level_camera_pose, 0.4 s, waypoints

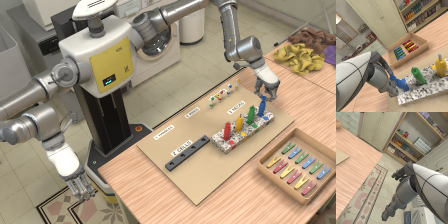R -321 827 491, 0 100 0, 57 0 -82, 104, tips 9 -10 133, 25 112 135, 7 113 135, -11 113 131. L 354 926 915, 4 100 -5, -70 7 71, 8, tips 17 -32 122, 18 -64 124, 7 -48 73, -11 -45 65. Base. Camera 1076, -4 73 68, 100 6 0
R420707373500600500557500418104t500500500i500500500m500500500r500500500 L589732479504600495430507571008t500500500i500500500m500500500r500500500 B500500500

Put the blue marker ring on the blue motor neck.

R420707373500600500558500419104 L588734479504600495430507571000t500496499i500504499
